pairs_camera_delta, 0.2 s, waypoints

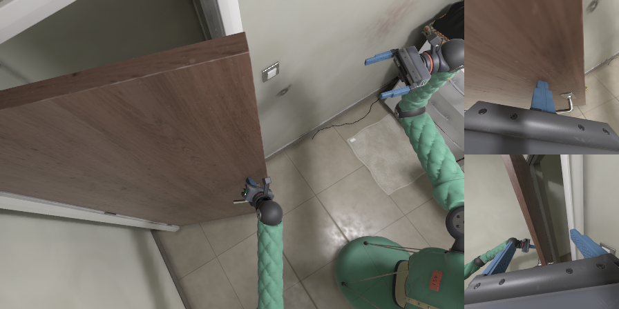R 423 -224 825, -95 26 15, -20 -91 35, 110. L 69 107 1137, -28 -45 85, 88 24 42, 0. Camera 2345, -15 -30 -94

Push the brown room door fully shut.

R: position x=+0 y=+1 z=-1 rotation rx=+0.1 ry=-0.1 rz=+0.0 | L: position x=-8 y=-40 z=+14 rotation rx=-0.1 ry=-1.3 rz=-2.2 grip=+1
